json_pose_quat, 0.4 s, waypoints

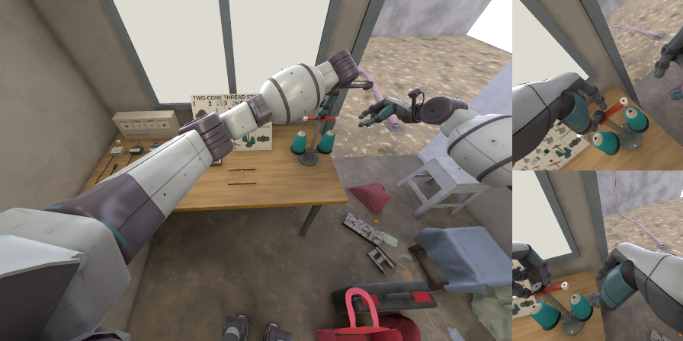R 851 -300 281, 12 66 -74, 98 -17 0, 20, tips 21 30 153, 23 86 154, 8 54 93. L 850 -128 289, 0 1 -100, -100 -7 0, 4, tips 2 -41 152, 41 -74 155, 9 -55 87. Base. Camera 117 15 752, 61 13 -78, 20 -98 0
{"right": {"position": [0.851, -0.300, 0.281], "rotation": [0.231, -0.714, -0.600, -0.276], "gripper": 0.020, "thumb": [0.021, 0.030, 0.153], "index": [0.023, 0.086, 0.154], "middle": [0.008, 0.054, 0.093]}, "left": {"position": [0.850, -0.128, 0.289], "rotation": [0.003, -0.731, 0.682, 0.003], "gripper": 0.004, "thumb": [0.002, -0.041, 0.152], "index": [0.041, -0.074, 0.155], "middle": [0.009, -0.055, 0.087]}, "base": [0.000, 0.000, 0.000]}

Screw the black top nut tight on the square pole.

{"right": {"rotation": [0.232, -0.710, -0.606, -0.273], "gripper": 0.021, "thumb": [0.022, 0.030, 0.153], "middle": [0.008, 0.055, 0.091]}, "left": {"position": [0.850, -0.128, 0.291], "rotation": [-0.001, -0.731, 0.682, 0.002], "gripper": 0.015, "thumb": [0.022, -0.034, 0.152], "index": [0.024, -0.080, 0.155]}, "base": [0.001, 0.000, 0.000]}
